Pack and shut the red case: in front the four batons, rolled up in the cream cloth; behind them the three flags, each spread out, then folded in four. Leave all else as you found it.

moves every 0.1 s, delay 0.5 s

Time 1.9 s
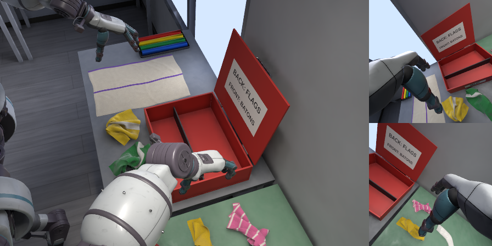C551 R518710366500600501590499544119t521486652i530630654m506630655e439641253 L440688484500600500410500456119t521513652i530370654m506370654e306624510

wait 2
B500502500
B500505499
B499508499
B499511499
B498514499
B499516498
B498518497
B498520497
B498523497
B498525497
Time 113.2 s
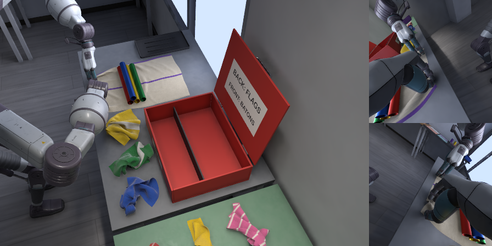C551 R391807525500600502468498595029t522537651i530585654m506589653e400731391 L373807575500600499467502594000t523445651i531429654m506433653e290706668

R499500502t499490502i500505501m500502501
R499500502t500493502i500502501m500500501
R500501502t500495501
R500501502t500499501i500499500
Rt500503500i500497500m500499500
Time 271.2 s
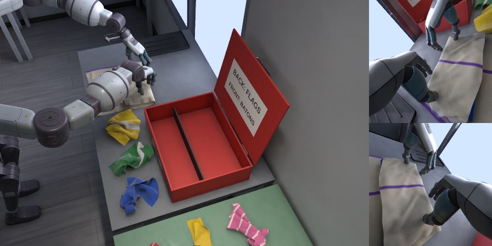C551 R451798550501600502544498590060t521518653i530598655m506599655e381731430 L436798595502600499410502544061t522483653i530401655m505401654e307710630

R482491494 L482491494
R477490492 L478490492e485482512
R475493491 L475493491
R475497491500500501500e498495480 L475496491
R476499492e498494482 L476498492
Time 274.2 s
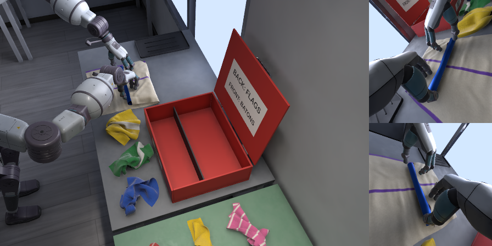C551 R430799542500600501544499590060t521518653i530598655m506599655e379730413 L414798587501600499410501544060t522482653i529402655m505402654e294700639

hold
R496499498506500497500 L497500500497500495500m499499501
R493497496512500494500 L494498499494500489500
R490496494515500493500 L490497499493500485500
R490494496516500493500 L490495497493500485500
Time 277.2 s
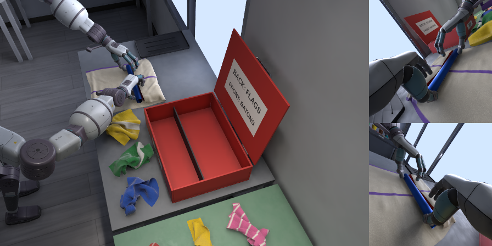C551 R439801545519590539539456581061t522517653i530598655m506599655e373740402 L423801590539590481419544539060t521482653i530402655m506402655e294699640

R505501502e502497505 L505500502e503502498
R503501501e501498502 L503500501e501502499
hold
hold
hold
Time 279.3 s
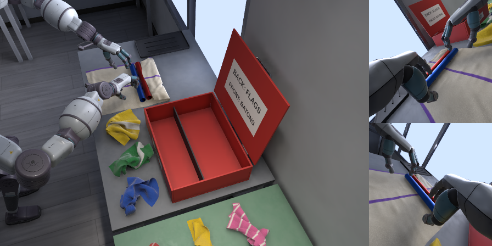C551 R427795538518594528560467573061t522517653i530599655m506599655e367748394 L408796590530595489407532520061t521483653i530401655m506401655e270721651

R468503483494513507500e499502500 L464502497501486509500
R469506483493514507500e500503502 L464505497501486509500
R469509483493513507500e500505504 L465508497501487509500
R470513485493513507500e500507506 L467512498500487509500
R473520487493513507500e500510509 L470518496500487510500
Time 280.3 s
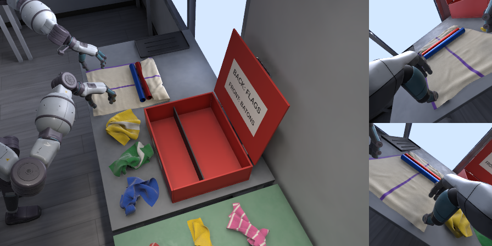C551 R396799520505600504592494538061t522517653i530599655m506599655e363753391 L372799589506600499404506474061t521483653i530401655m506401655e256724654

hold
R500501500
hold
R500502500
hold
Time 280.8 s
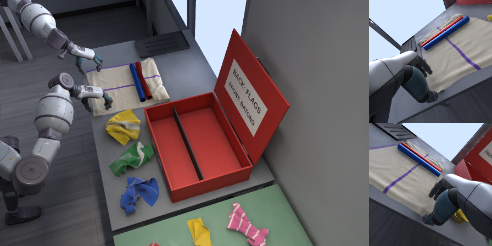C551 R393803518501600501594498533061t522517653i530599655m506599655e363755393 L369803588501600500405501468061t521483653i530401655m506401655e257725654

hold
hold
R499506502 L502506498
R499512504 L503511497
R499513504 L503511497
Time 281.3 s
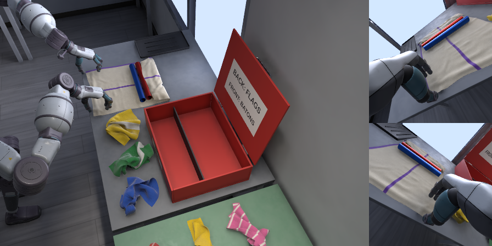C551 R392803518501600500594499533061t522517653i530599655m506599655e363755393 L369803588501600500405501468061t521483653i530401655m506401655e257725654

R500507502 L501507499
R500503500 L500504500
R499503499 L500504500
Rt500499500 L500503500
R500503500 Lm500500499
hold
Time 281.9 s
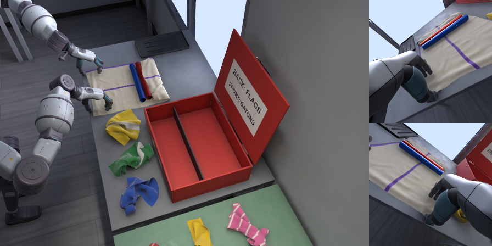C551 R392807519501600500594499533061t522517653i530599655m506599655e363757394 L370806587501600500405501468061t521483653i530401655m506401655e258727653

Rt499498500
Rt499498500m500501500 Lt501501500
hold
Rt499497500 Li499500500
R501504500t500501500i500499500m500499500 Lt500499501i500501500
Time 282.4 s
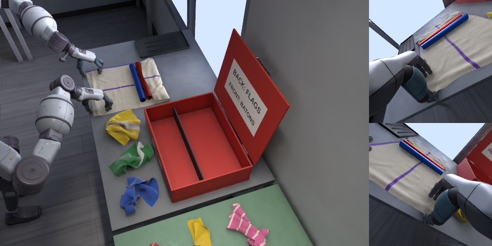C551 R392807519501600500594499533061t522518653i530599655m506599655e363758394 L370807587501600500405501468061t521483653i530401655m506401654e258728653

Rt500505500i500496500m500498500 L501502501t501494500i500504500m500501500
R502503500t501513499i500492499m500495499 L502502501t501487499i500508499m500504500
R503503501t501524496i500486498m500492498 L503503501t502476496i500515498m500508499
R504503501t501524496i500487498m500492498 L504502501t502470493i500519496m500511498e502498500
R503503501t499493501i500503501m500500501 L503502501t502478495i500515497m500510498e503496500
R502502500t499486503i500506502m500501502 L502501501t500492499i500508499m500507500e503498499
R502502500t499493502i500503501m500501501 L502500500t499504503i500500502
R502503500t500499501i500498500 L503500501t499507503i500497502
R502503501t500499501i500498500m500499500 Lt499512503i500494502m500498501
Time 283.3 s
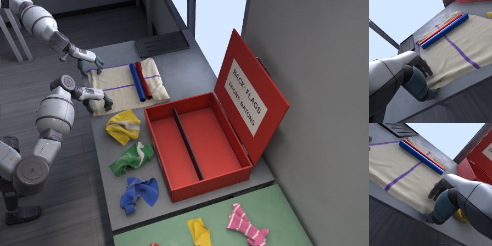C551 R393808520501600500594499533036t522534651i530587653m506592653e363758395 L370807587501600500405501468036t522466651i530412653m506407653e259728653

R503503501m500497500 L503501501t499514503i500492502
R503504501t500503500i500499500m500499500 L503501501t499514502i500491501m500497501
R503504500t501514497i500492498m500497499 L503502501t499509502i500495501m500500501
R503504500t502524494i500486497m500494498 L502502501t499507502i500497501
R504504501t502522494i500488497m500494498 L502502501t500501501i500502500m500502500
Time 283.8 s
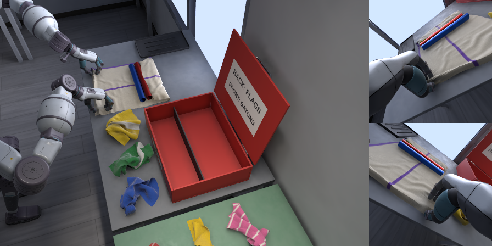C551 R394807520501600500594499533041t522529653i530588654m506592654e363758395 L372807588501600500405501468017t523457650i530422653m506416653e260727653

R503502501t502521493i500487496m500492498 L502503502t500496500
R502501501i500490497m500493499 L502503502t501486497i500508498m500504499
R502500501t500508498i500493499 L503503502t502476494i500513497m500507498
Rt500504500i500495500 Lt502474492i500515496m500508498
Rt499500501i500497500m500499501 Lt501485495
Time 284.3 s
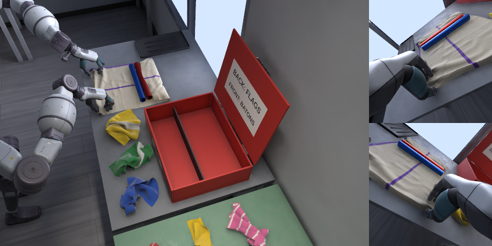C551 R395808520501600500594499533017t523545650i530578652m506586653e363758395 L373806588501600500405501468035t521469653i530413655m506414654e261727653

Rt499497502i500499500m500500502 Lt500498500i500502500
Rt499495503i500500501 Lt500504502i500499501m500500501
Rt499493503i500502501m500501501 Lt500506503i500498501
Rt499494502 Lt499507503i500497502
Ri500502501m500501501 Lt499506502m500499501
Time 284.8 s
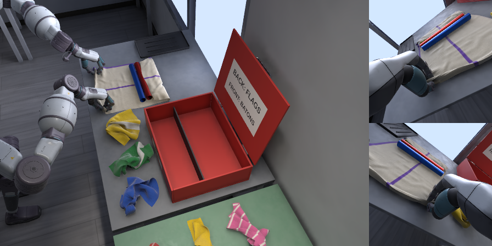C551 R396808521501600500594499533002t523554648i530573652m506578651e363758396 L374807589501600500405501468001t523447648i530427651m506422652e261727652

Rt500495502i500502501 Lt499505502i500497501
Ri500502501 Lm500500501
Rt500496502i500502501 Lt500503501
Lt500503501i500499501
R500503500 Lt500504501i500499501
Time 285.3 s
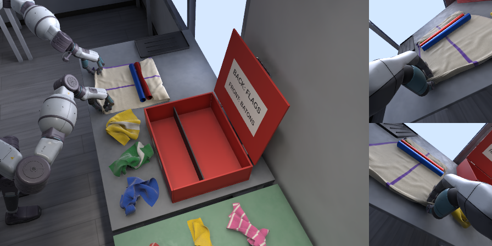C551 R396808521501600500594498533008t522547651i530573653m506579653e363758396 L374807588501600500405501468008t522453651i530426653m506423653e261727653

hold
R500503500
R500502500 L500501500
Rt500496501
Rt499494501i500502501 Lt500504501i500498500m500499500
R500502500t499491501i500504501m500501501 L501501500t500506501m500498500
Ri500504500 Li500498500
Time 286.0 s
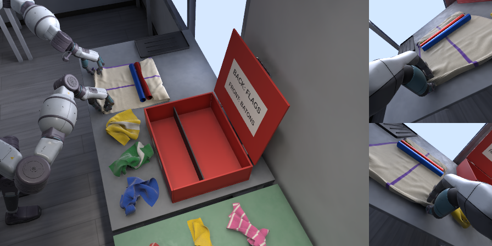C551 R396807521501600501594499533011t522546652i530575654m506579654e363758396 L374807588501600500405501468014t522457652i530423654m506423654e261727653

Rt500492501i500504500m500501500 Lt500506500m500498500
Rt500493501i500503500 Lt500505500i500499500
Rt500493501i500501500 Lt500505500
Rt500493501 Lt500504501
Rt500499500 Lt500502500i500499500
R500502500t501506499i500496499m500498499 Lt501491498i500505499m500503499
Rt501514497i500491498m500496499 Lt502479494i499513496m501507497
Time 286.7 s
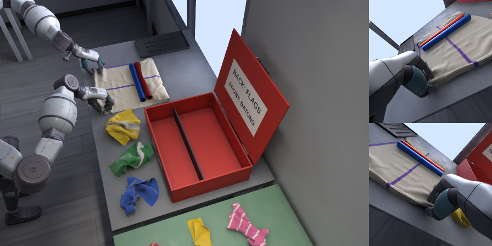C551 R396807521501600501594499533020t521539653i530580655m506580654e363758396 L374806588501600500405501468021t521462653i530421654m506420654e261727652

R501502500t502522494i499487496m500493498 L501501501t503471491i499518494m501509497
Lt502479493m500507498
Rt500505498i500497499 Lt501489496i500508497
Rm500499500 Li500509497m500502500
Rt501505498i500495499m500499500 Lt501491497i500509498
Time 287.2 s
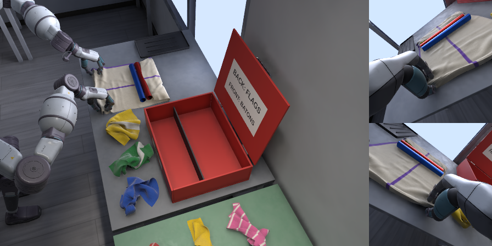C551 R396807521501600500594499533015t522542652i530576654m506578654e363758396 L374807588501600500405501468010t522456651i530426653m506423653e261727652

R501500501t501508498i500493499m500498500 Lt501488496i500511497m500502500
Rt502516494i500488496m500495499 L501500500t502485495i500513496m500504500
Rt502519493i500486495m500494498 Lt502483493i500514495m500504499
R501501500t502519492i499485494m500495498 L501500500t502482492i500516494m500504499
Rt502519492m500496499 Lt502481492i499517494m500503499
R501501500t502519492i499484494 L501501501
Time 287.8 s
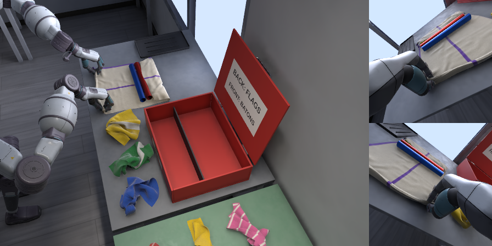C551 R396808521501600500594499533000t522552650i530571653m506572652e363758396 L374807589501600500405501468000t523448650i529429653m506431651e261727652

Rt503520492 Lt502480492i499517494m500502500
Ri500483494m500496499 L501501500t502479491i500518493m500503499
Rt503520491
Rt503521491i499482493 Lt502478491i499519493m500503499
Ri499482493m501496498
hold
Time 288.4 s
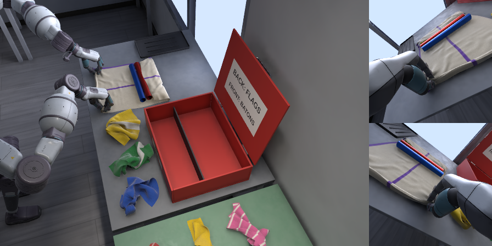C551 R397808521501600500594499533000t522553650i529571653m506567652e363758396 L375807589501600500405501468000t523448650i529430653m506435651e261727652

Lt501477490i498519492m501503499
Rt503522490 Lt501476490
hold
Li498520492
hold
R502500501e503496501 L501500501
R505497502 L503498502500500501500m500504498
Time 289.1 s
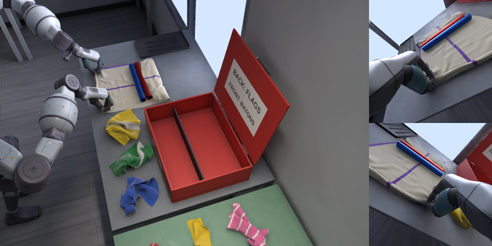C551 R397807521502600501594498533000t522553651i530571654m506567652e363758396 L375807589502600500405502468000t524448651i531430654m506437651e261727652

R508494503499500501500 L505495502
R506490503 L505491502500500501500
R504486502500500501500 L504487501
R504483501500500501500 L504483501499500501500
R506479501 L506479502e504488500
R508476503499500502500 L508476503500500502500
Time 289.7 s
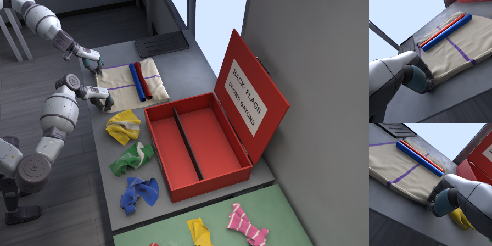C551 R399806521501600500594499533000t522553651i530571654m506567652e364756397 L376806589501600500405501468000t523448652i529430655m506437651e262727652

R511474504 L511473504500500502500
R513473505499500502500 L513473504499500502500
R516471505499500502500e510484509 L516471505499500502500
R517470506e511482510 L517471506
R520471506499501502500e511483511 L519470507500500502500
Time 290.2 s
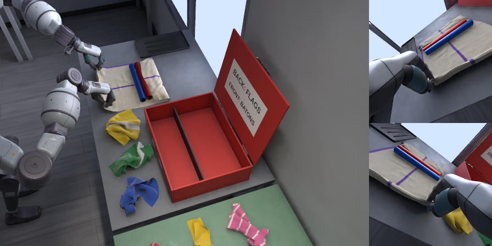C551 R401797522499600499594501533000t522553651i530571654m506567652e367752398 L378797590499600500405499468000t522448652i529430655m506437651e264722653

R521472507e510485513 L521472507499499502500e515485496
R523473508500500502500 L523473507499500502500
R524476509499500502500 L525476509499500502500
R526478509499500502500 L526478509500500502500
R527480510 L528480510500500502500
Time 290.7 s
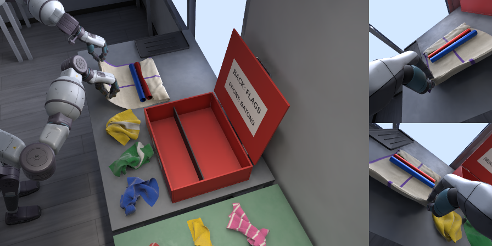C551 R409783525496600498594505533000t522553651i530571654m506567652e372745403 L386783593496600499405495468000t522448652i529430655m506437651e268717652

R529482510500500502500 L528483510499500502500
R529486510e507487518 L529486510499500502500e521492490
R530488510499500502500 L530488510e523492489
R530491510 L530489510500500501500e524493488
R530494510499500501500 L529494510500500502500e524497487
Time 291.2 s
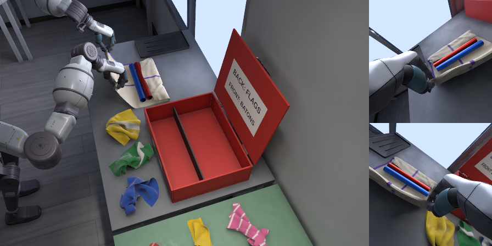C551 R421771529492600497594509532000t522553651i530571654m506567652e376738411 L398770597492600497406491468000t522448652i529430655m506437651e278711648

R530495510500500501500 L529495510e523497487
R525497509500500501500 L524497508500500501500
R513500505 L513500505
hold
hold
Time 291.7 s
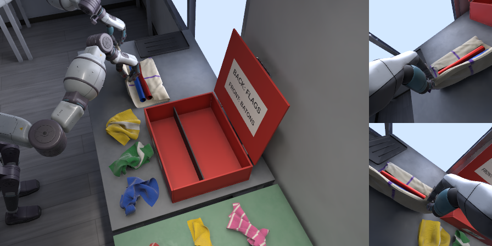C551 R436765534488599495594513532000t522553651i530571654m506567652e380733422 L413765602488599496406487468000t523448652i529430655m506437651e289708643

hold
R500500500 L500500500
hold
L501501500
R501500501 L501501500
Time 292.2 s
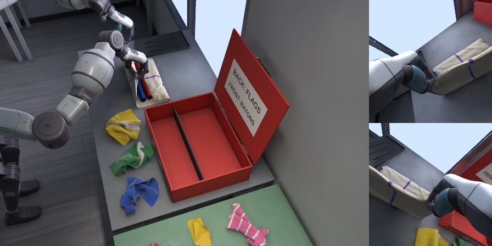C551 R442765537487599495594514532000t522553651i530571654m506567652e380731426 L419764604487599496406486468000t523448652i529430655m506437651e294708640

hold
hold
hold
hold
hold
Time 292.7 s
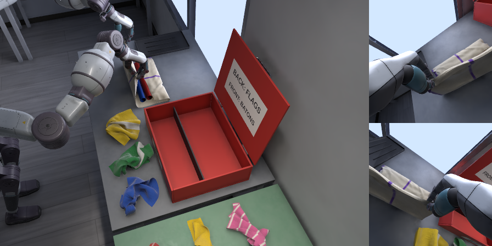C551 R442765537487599495594514532000t522553651i530571654m506567652e380731426 L419764604487599496406487468000t522448652i529430655m506437651e294708640

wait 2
R505497501 L506497502
R511494504500500501500 L512494504499500501500
R516493506 L516494505
R518496506 L517497505
R519498506 L518499506
R518499506500500500500 L518498506
R518500506 L518499506500500501500
R518501507499500500500e501492516 L518501506e515497488
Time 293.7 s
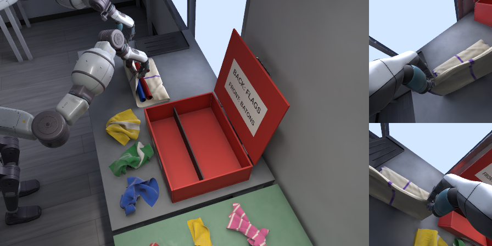C551 R445763538486599495594514532000t522553651i530571654m506567652e381730430 L422763605486599495406486468000t522448652i529430655m506437651e297708638

R519502506 L518502506
R518502506500500500500 L518502506
R518504506 L518504506500500500500
R518504506500500500500 L518504506
R518504507500500500500 L518505506
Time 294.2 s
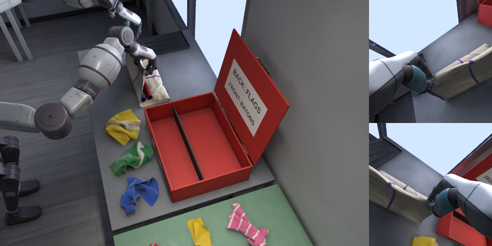C551 R454762541485599495593515532000t522553651i530571654m506567652e382728437 L431762608485599495407484468000t523448652i529430655m506437651e304708632

R518506506 L518506506500500500500
R517507507500500500500 L518507506500500501500
R517507506 L516507505
R511504504500500500500 L510505503
L504502502
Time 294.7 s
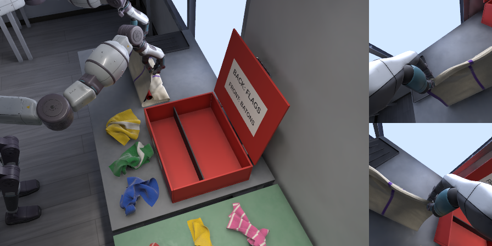C551 R463764544484599494593517532000t522553651i530571654m506567652e382725446 L440764611484599494407483468000t523448652i529430655m506437651e312709626

hold
hold
hold
hold
R503500501500500499500 L503500501500500499500
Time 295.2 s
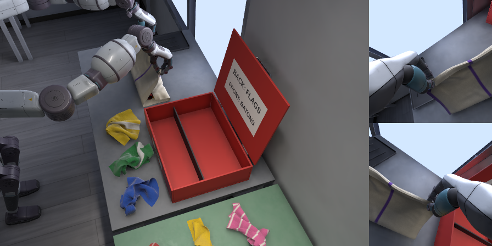C551 R471767546483598494593518532000t522553651i530571654m506567652e381724454 L448767614483598494407482468000t523448652i529430655m506437651e318710620

R505498502501500498500 L505498502501500498500
R506497503501500497500 L506497502501500497500
R506497502501500497500 L506497501501500497500
R506497502501500497500 L506498501501500497500
R506497502501500497500 L506498502501500497500e501496500
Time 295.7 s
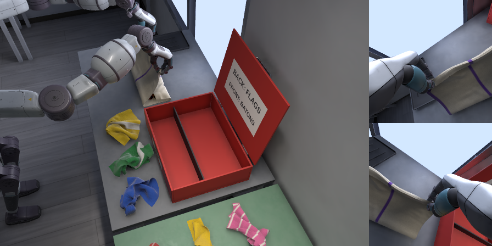C551 R471767546484599494593517532000t522553651i530571654m506567652e381724454 L448766614484598495407483468000t523448652i529430655m506437651e318710620

R506497502501500497500 L506497502501500497500
R505498502501500497500 L506497502501500497500
R506497502501500497500 L506497502501500497500
R506498502501500497500 L505498502501500497500
R506498502501500497500e501496500 L506497502501500497500
